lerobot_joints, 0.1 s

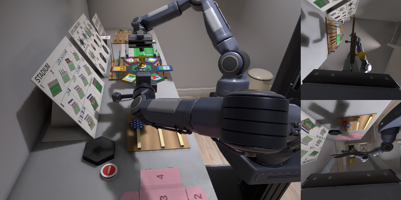R joints 43 32 23 81 36 91 63, 470 -254 218, 0 95 -30, -100 0 0, 110. L joints 23 52 44 101 60 45 -42, 471 -78 215, 0 -100 2, 0 2 100, 2. Torso joints 443. Base. Camera 491 612 567, -6 -82 -57, -100 7 1
{"right_j1.pos": 43.1, "right_j2.pos": 32.0, "right_j3.pos": 22.9, "right_j4.pos": 80.9, "right_j5.pos": 35.9, "right_j6.pos": 91.4, "right_j7.pos": 62.7, "right_grip.pos": 100, "left_j1.pos": 22.8, "left_j2.pos": 51.8, "left_j3.pos": 44.0, "left_j4.pos": 101.3, "left_j5.pos": 59.7, "left_j6.pos": 44.7, "left_j7.pos": -42.1, "left_grip.pos": 2, "t1.pos": 442.6, "forward.pos": 0.0, "left.pos": 0.0, "turn_left.pos": 0.0}

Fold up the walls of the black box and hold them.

{"right_j1.pos": 46.4, "right_j2.pos": 38.8, "right_j3.pos": 24.4, "right_j4.pos": 82.3, "right_j5.pos": 41.2, "right_j6.pos": 92.9, "right_j7.pos": 57.2, "right_grip.pos": 100, "left_j1.pos": 22.8, "left_j2.pos": 51.9, "left_j3.pos": 44.0, "left_j4.pos": 101.3, "left_j5.pos": 59.7, "left_j6.pos": 44.7, "left_j7.pos": -42.2, "left_grip.pos": 0, "t1.pos": 442.8, "forward.pos": 0.1, "left.pos": -0.1, "turn_left.pos": 0.0}
